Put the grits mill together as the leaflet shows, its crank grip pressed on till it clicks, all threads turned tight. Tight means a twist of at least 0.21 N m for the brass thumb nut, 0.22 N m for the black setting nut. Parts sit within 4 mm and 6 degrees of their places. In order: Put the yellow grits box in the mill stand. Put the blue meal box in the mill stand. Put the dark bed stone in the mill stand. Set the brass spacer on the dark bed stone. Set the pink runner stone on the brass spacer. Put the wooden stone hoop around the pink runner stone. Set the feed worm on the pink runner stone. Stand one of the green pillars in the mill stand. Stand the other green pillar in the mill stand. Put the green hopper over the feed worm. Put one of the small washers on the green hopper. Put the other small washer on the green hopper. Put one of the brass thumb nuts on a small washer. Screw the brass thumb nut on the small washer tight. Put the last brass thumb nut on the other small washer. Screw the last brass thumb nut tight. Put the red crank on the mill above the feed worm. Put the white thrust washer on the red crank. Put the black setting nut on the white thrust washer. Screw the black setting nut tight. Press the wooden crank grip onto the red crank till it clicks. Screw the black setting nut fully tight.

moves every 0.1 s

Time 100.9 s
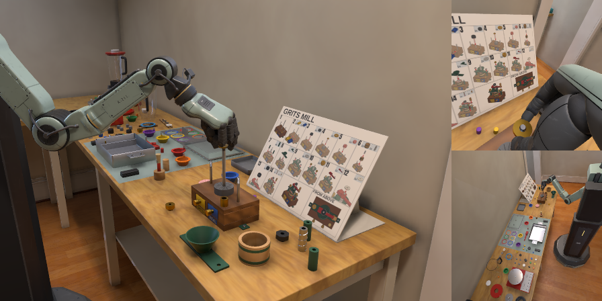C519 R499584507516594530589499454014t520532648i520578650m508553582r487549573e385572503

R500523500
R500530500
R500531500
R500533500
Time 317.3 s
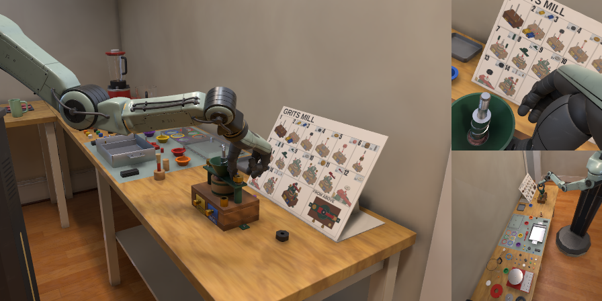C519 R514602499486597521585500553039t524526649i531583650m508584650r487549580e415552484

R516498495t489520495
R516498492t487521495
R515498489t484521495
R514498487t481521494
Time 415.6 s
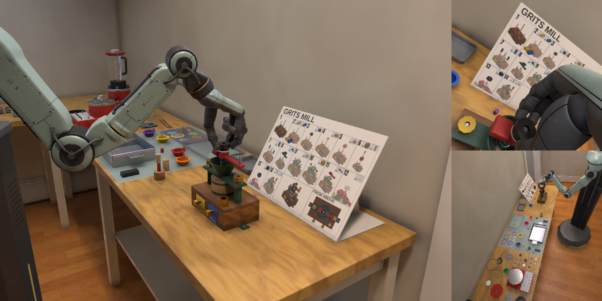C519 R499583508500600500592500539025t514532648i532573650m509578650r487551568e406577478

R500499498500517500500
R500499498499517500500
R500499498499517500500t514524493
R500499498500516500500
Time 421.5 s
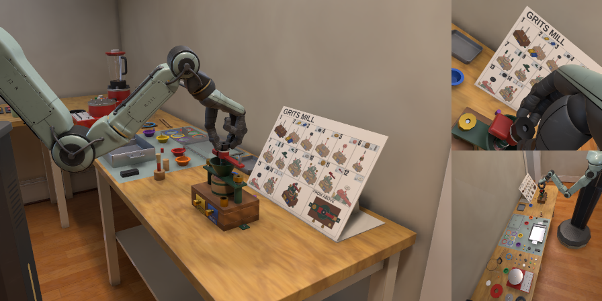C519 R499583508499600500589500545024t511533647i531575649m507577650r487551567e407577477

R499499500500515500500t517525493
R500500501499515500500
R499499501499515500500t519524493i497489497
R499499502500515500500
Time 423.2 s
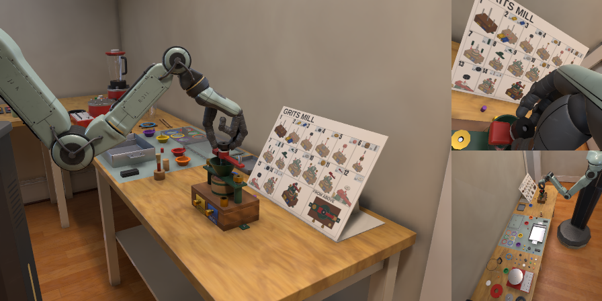C519 R499583508500600500600500509029t518530649i533578650m506578650r487551567e404578482

Rt501494500i499507500m500508500r500499503
Rt501493500i499510500m501510500r500498507
Rt501496500i499507500m501507500r500497508
Ri499503500r500499507
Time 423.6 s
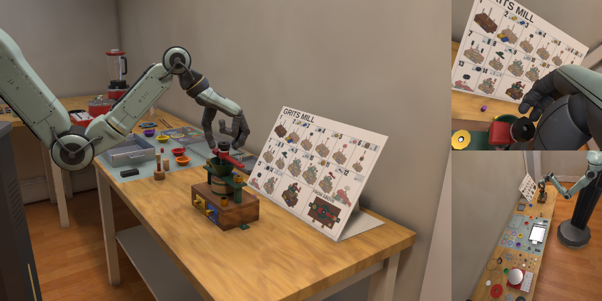C519 R499583508500600500600500509045t519524649i532588650m507588650r487548575e404578482

Rm501500500r500500505
Rt500501500
Rr500500502
R500498500
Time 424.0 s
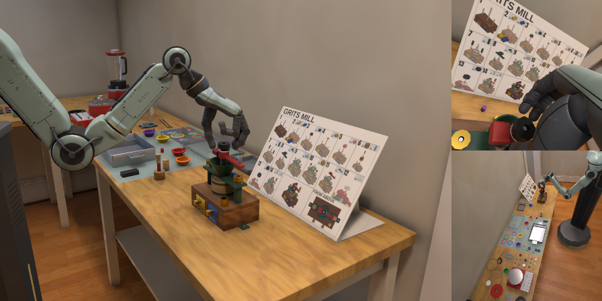C519 R499583508500600500600500509044t520525649i531588650m508588650r487549579e404578482

R499489501
R496480504500499500500t500502500i500499500m500498500
R484482515500497500500t500505500i500496500m500495500
R472489527499494500500m500495500
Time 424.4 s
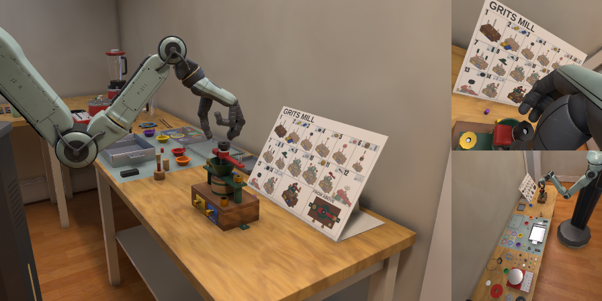C519 R494577512500600500599500512038t520528649i531585650m508584650r487549579e406577484

R465494534499493500500t500504500i500496500m500496500
R463495536500493500500t499500500i500501500m500499500
R463499536500492501500t500506499i499498500m500497499r500500499
R464502536500492501500t500501500i500499500m500499500r500500501
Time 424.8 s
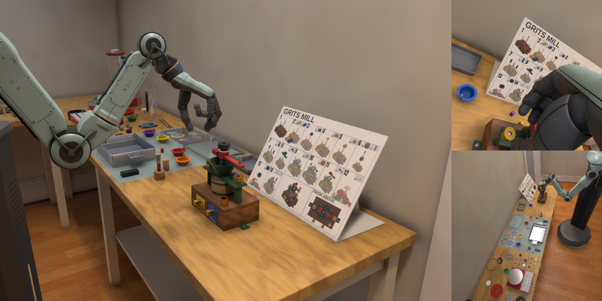C519 R478575528500600499597500523031t520532648i530583650m508581649r487549579e398580489

R464506535501492501500t500501500i499500500m500499500r500500501
R464511535501492501500t501510498i500496499m500495499r500500498
R465517534500492501500t500499500i500500501m500501500r500499500
R466520533500492500500i501499501m500502501r500500501
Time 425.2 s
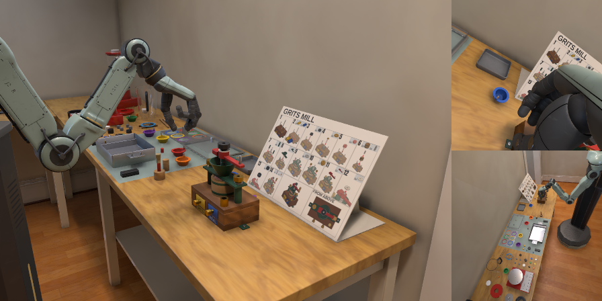C519 R462581543500600499594500535027t520535648i531582650m508580649r487548579e388583491

R468525531500492500500m500503501r500500501
R469528529501492501500i500499500
R470528528501492501500
R472527528501493500500
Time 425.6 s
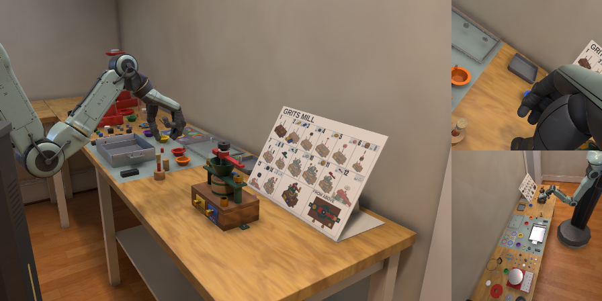C519 R449593556500600499589500546031t519531648i531581650m508581650r487548580e377587489

R475525525500494500500
R479521520500495500500
R485515515501496500500
R489511510501497501500
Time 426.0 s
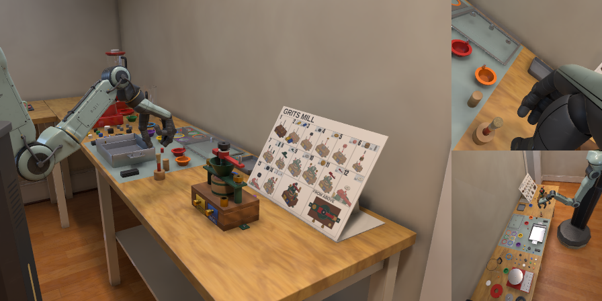C519 R440601564500600499586500552031t519531648i531581650m508581650r487548580e371588487

R494505506
hold
hold
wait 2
R501509506500499499500
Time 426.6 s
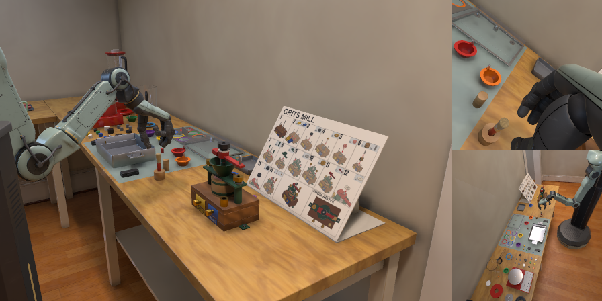C519 R439602565500600499585501552031t519531648i531581650m508581650r487548580e371588487

R501518513
R501522514501499500500
R501521511501499500500
R500520506
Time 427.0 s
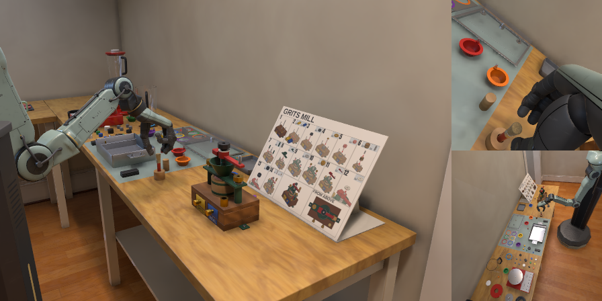C519 R440610570500600500584500554031t519531648i531581650m508581650r487548580e370588487

R499519502
R500518500
R500516500
R500509500
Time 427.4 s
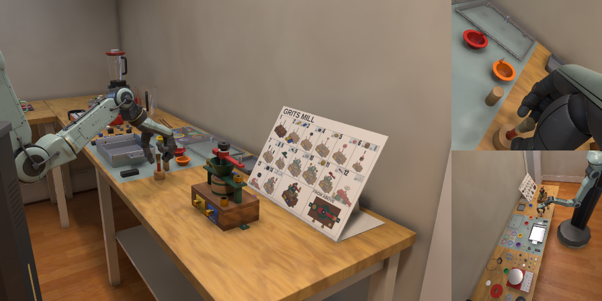C519 R440618570500600500584500554031t519531648i531581650m508581650r487548580e369589485

R500503500
hold
Rt500501501i500497500m500498500
Rt500504501i500494500m500494500
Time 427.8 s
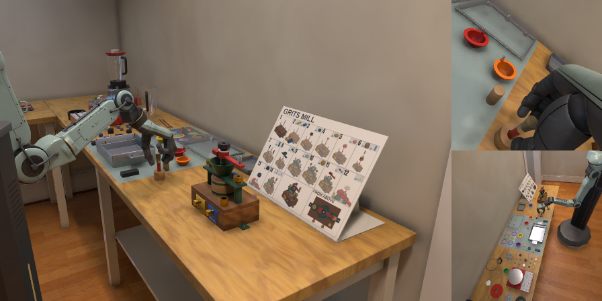C519 R440619570500600500584500554030t519531649i531580650m508580650r487548580e368589485

Rt500505500i500494500
Rt500507500i500493500m500494500
Rt500506500i500494500m500494500
Rt500505500i500493500m500494500
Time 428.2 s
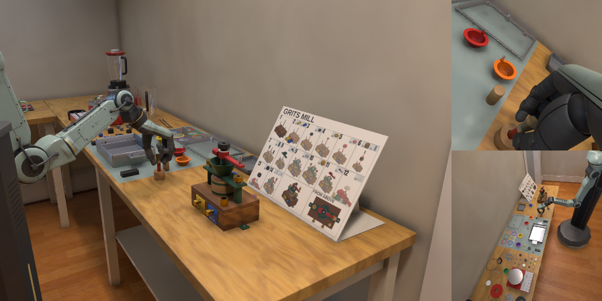C519 R440619570500600500584500554014t520539649i531571651m508572650r487548580e368589485

Rt500506500i500493500m500494500
Rt500506499i500493499m500494499
Rt500501499i500498499m500494499
Rt500503499i499497499m500499500
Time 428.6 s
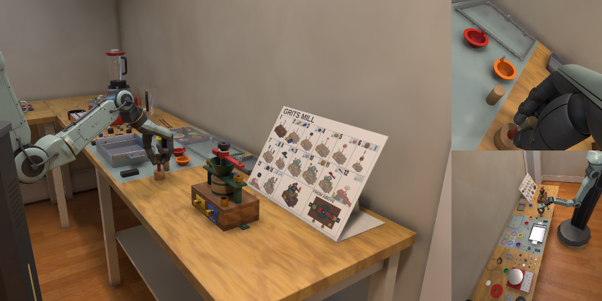C519 R440619570500600500584500554007t519540649i531567650m508566650r487548580e368589485

Rt501508498i499495499m500499499r500500499
Rt501511497i499494498m500499498r500500496
Rm500497498
Rr500500496
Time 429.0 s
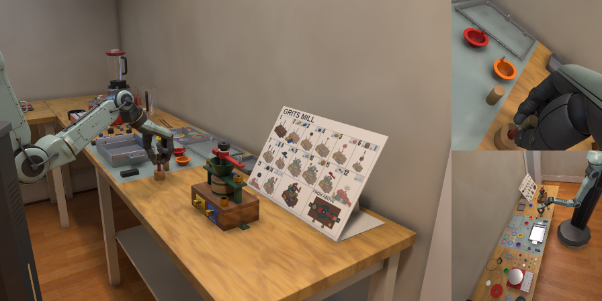C519 R440619570500600500584500554005t519543649i532566650m508567649r487548576e368589485

Rr500500497
Ri498494498r500500497
Rt502509498m499496499r500501497
R500498500r500501497
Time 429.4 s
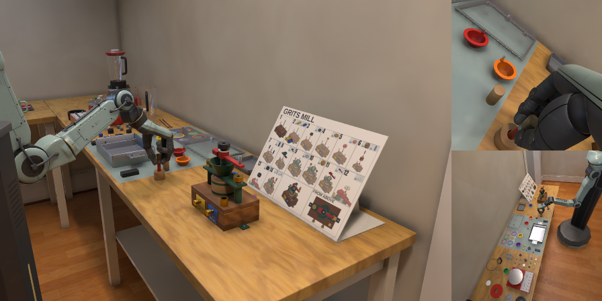C519 R440619570500600500584500554005t519543649i531567650m508567650r487549572e368589485

R500488500r500501497
R500476498t502510497i498493498r500501497
R502466492500503500500
R504463483500506500500m500496498r500501498
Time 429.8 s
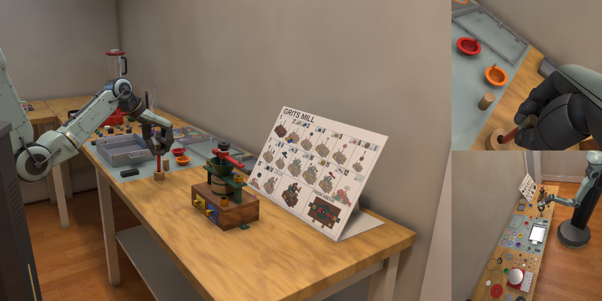C519 R441608568500600501586499551004t519543649i531567651m508566650r487550569e370588486

R508473468500511500500t502511497i498492497r500502499
R511485455499516500500
R514491449499519500500
R517491449500519500500
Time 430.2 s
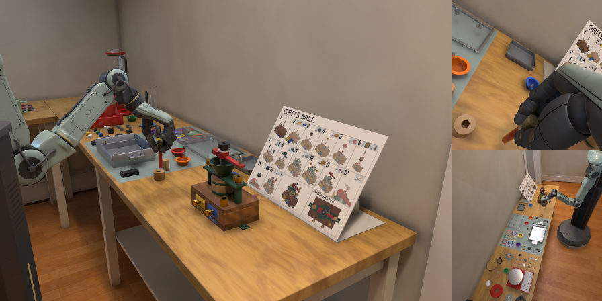C519 R446601549501600501596499530004t519543649i531567651m508566650r487552568e369589482

R521492451499519500500
R525492453499519500500
R528491455499519500500
R529491456499519500500
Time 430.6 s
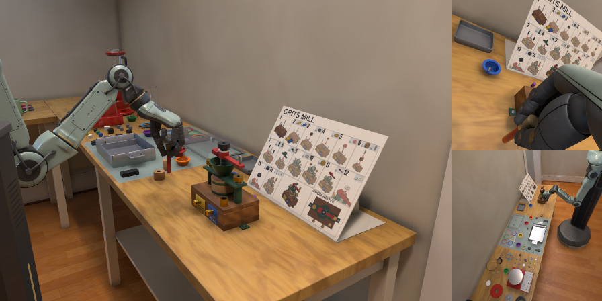C519 R457597529500600501600500502004t519543649i531567651m508566650r487552568e371589480

R530491456499520500500
R530491456499520500500
R531490457499519500500
R532491457499519500500
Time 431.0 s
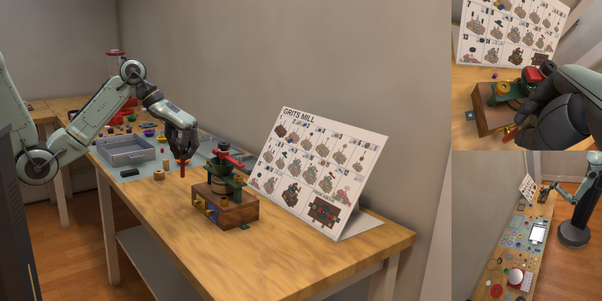C519 R470593511500600501596500474004t519543649i531567651m508566650r487552568e378588481

R535491459498519500500
R537491462499519500500
R540491466499519499500
R540491469499518499500
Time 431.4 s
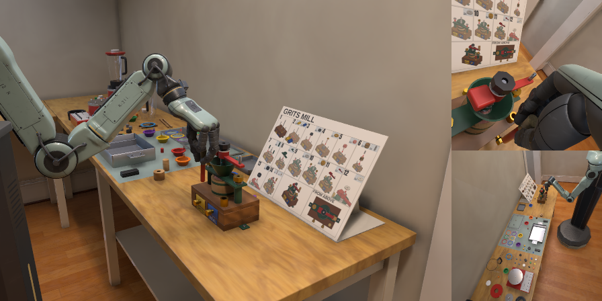C519 R487589495500600501585500448004t519543649i531567651m508566650r487552568e392583482

R537492473499516500500
R531495478499514500500
R522501486499510499500
R513506491499505499500
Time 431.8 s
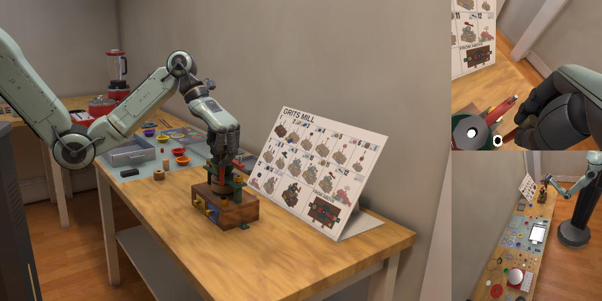C519 R499588487499600500575501434004t519543649i531567651m508566650r487552568e404578483

R505505496499502499500
hold
hold
R500508500500500499500
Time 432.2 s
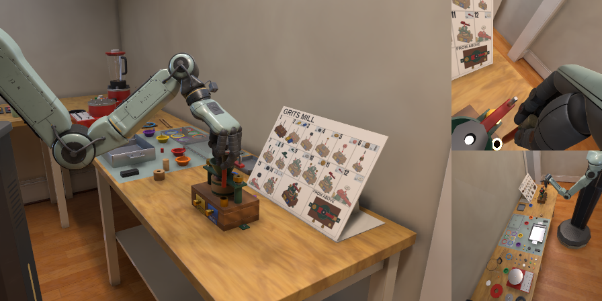C519 R499589486500600500574499433004t519543649i531567651m508566650r487552568e405578483

R500516500
R499517500500500499500
R500513500
R500507500
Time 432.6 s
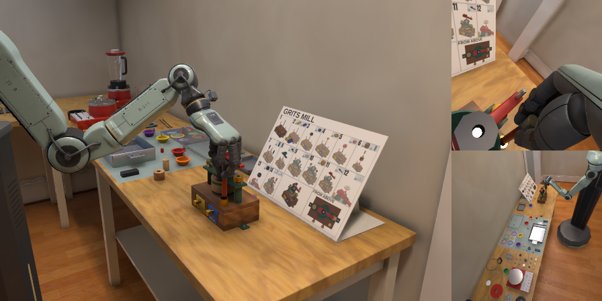C519 R499596486501600500574499433004t519543649i531567651m508566650r487552568e401580482

hold
hold
R500500500
R500502500
R500505500499500500500
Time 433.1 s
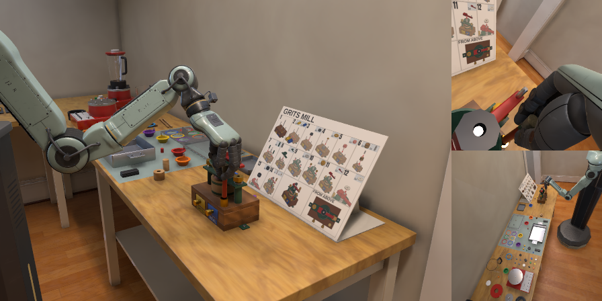C519 R500597486501600499574499433004t519543649i531567651m508566650r487552568e401580482

R500505500
R500504500
R500504500
R500504500
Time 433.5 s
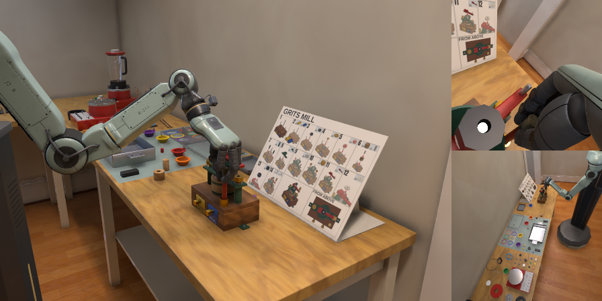C519 R500599486501600499574498433004t519543649i531567651m508566650r487552568e400580482

hold
R500501500
hold
hold
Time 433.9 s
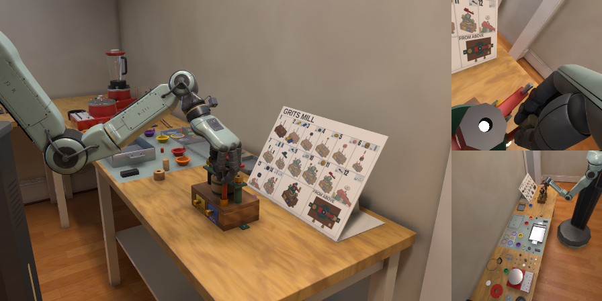C519 R500599486501600499574498433004t519543649i531567651m508566650r487552568e400580482

R500503500
R500506500
R499508500
R499508500
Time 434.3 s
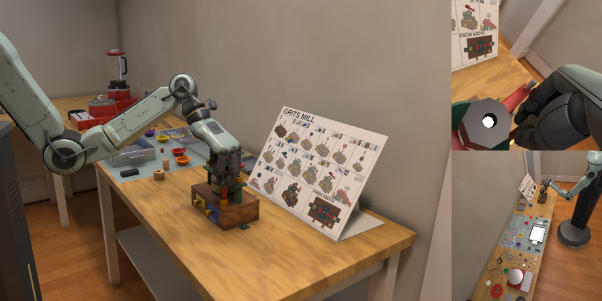C519 R499602486501600499574498433004t519543649i531567651m508566650r487552568e399581481

hold
R500501500
hold
hold
Rt502506499i499496499m500498500
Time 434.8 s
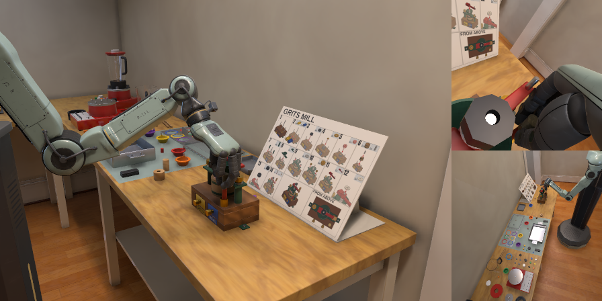C519 R499603486501600499574498433004t519543649i531567651m508566650r487552568e398581481

Rt501500500i500499500m500499500
Rt500499500i500501500m500501500
hold
Rt500500499i500501500m500502500
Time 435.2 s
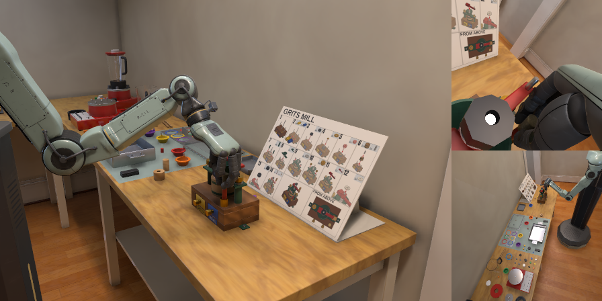C519 R499603486501600499574498433008t519541649i531568651m508567650r487552568e398581481

Rt500499500i500501500
Rt500495500i499505500m500506500r500500501
Rt500492500i500511499m500510500r500498505
Ri500509499r500499506
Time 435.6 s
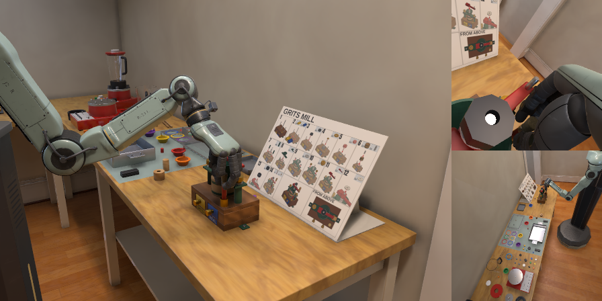C519 R499603486501600499574498433018t519537649i531574651m508573650r487551569e398581481

Rt501497500i500505499r500499506
Rr500499506
Rr500498505
Rr500498504
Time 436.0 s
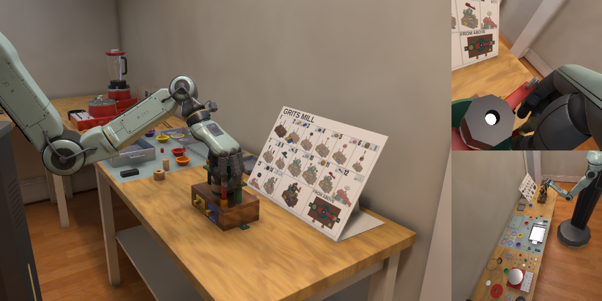C519 R499603486501600499574498433026t520534649i531579650m508578650r487549578e398581481

Ri500499500
R500493500
R500482500
R496470498t500497500i500504500m500504500
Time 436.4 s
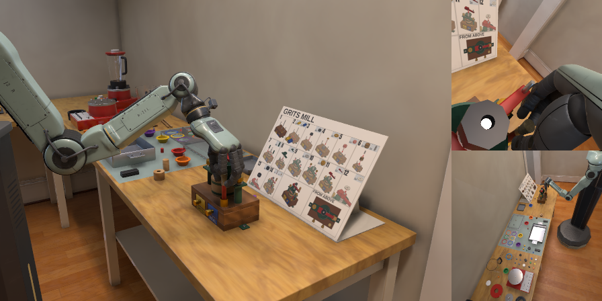C519 R499599486502600499574498433025t520534649i531578650m508578650r487548580e400580482

R490460494500498500500t500494500i500506500m500506500
R482457495501495500500
R474461500500493500500
R471475513500492501500
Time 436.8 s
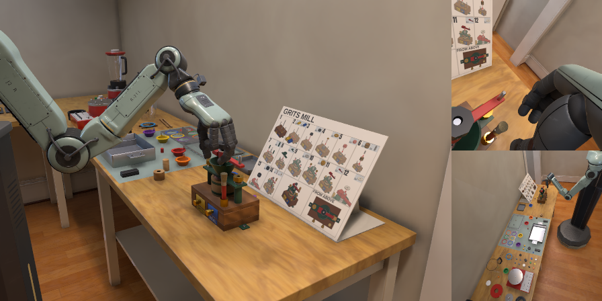C519 R492582485503600499578498437037t519528649i531584650m508584650r487548580e401580482

R473496532500492501500
R476510544500493501500
R477515547500493501500
R477516547500493501500
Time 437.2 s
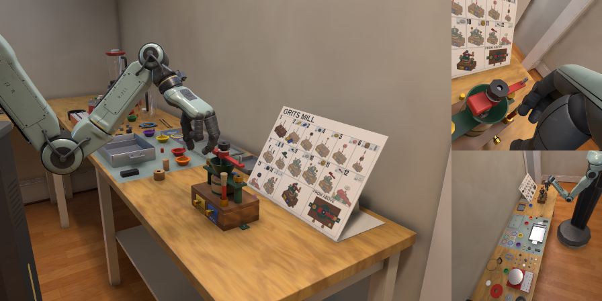C519 R481583502502600499585498447037t519528649i531584650m508584650r487548580e393583486

R477516546500493501500
R478516546501493501500
R478516546501493501500
R478516546501493501500
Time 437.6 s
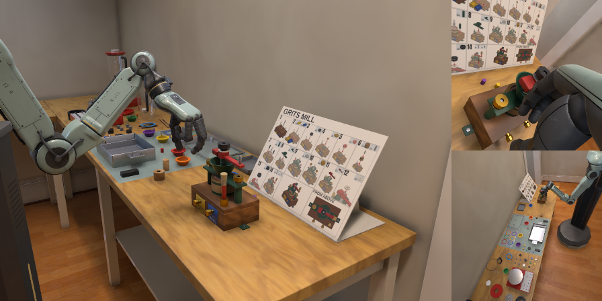C519 R471590522501600499590499456037t519528649i531584650m508584650r487548580e386584490

R478515546501494500500
R478515546501494500500
R478516546501493501500
R478516546501493501500
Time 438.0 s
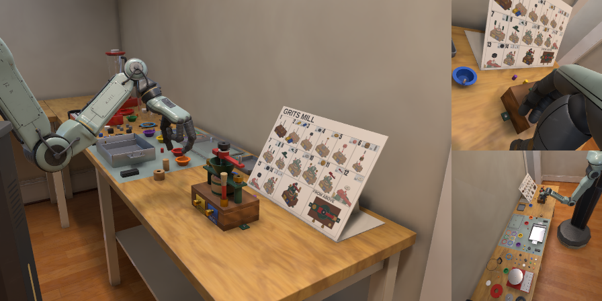C519 R461597542501600500594499465037t519528649i531584650m508584650r487548580e381585495

R478515546501493500500
R478515546501493500500
R478515546501493501500
R478515545501493501500
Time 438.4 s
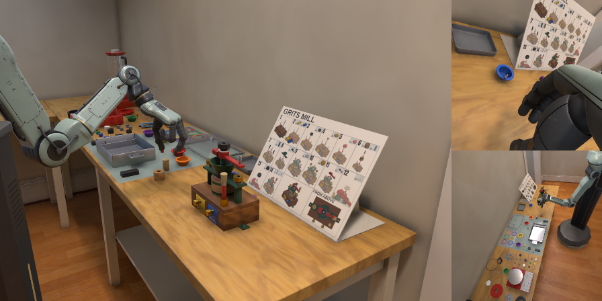C519 R451604562501600500597499475037t519528649i531584650m508584650r487548580e378583501

R479515545501494500500
R480513542501494500500
R483511536501494500500
R487509528501496500500
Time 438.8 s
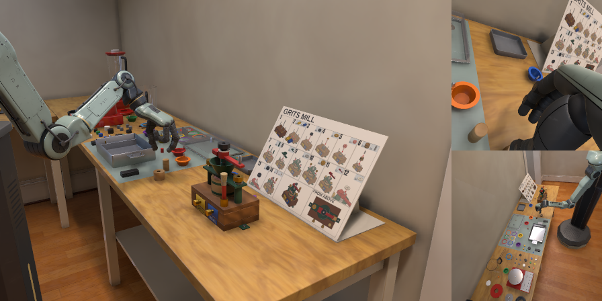C519 R442610580501600500599499483037t519528649i531584650m508584650r487548580e376581508

R490507521501497501500
R494504513
R497501505
hold
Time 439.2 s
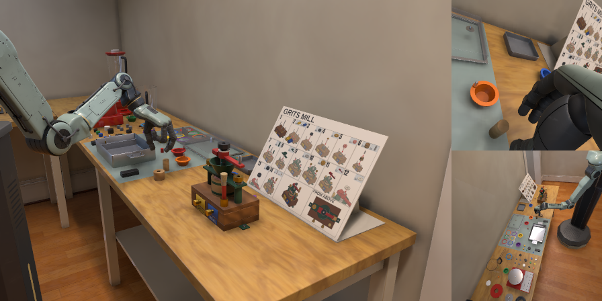C519 R439612587500600501599500486037t519528649i531584650m508584650r487548580e375580511

hold
hold
hold
R504508503500499500500
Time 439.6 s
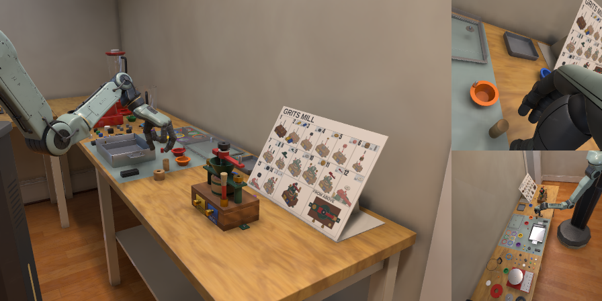C519 R439612586500600501599500486037t519528649i531584650m508584650r487548580e375580511

R507515507499499500500
R509520508
R509521508
R506520506
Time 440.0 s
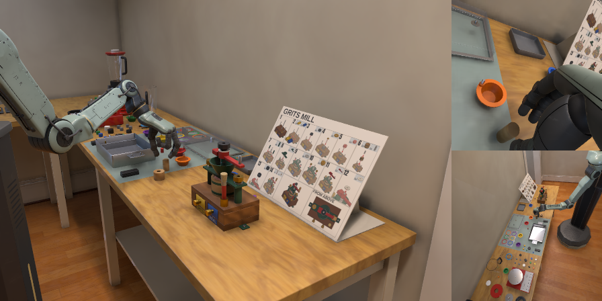C519 R442620590500600500599500487037t519528649i531584650m508584650r487548580e377579513

R503517503500499499500
R501515501
R500512500
R500507500
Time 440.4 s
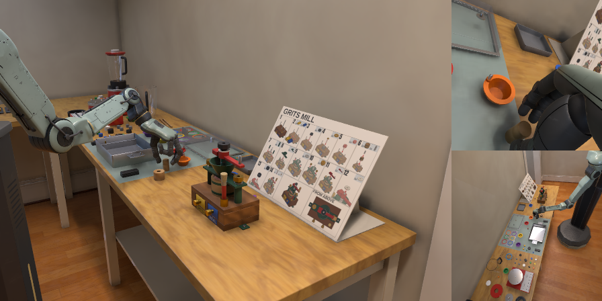C519 R443627591500600499599500488037t519528649i531584650m508584650r487548580e377579513

hold
hold
Rt500504500i500499500m500498500
Rt500507500i500496500m500494500
Rt500507500
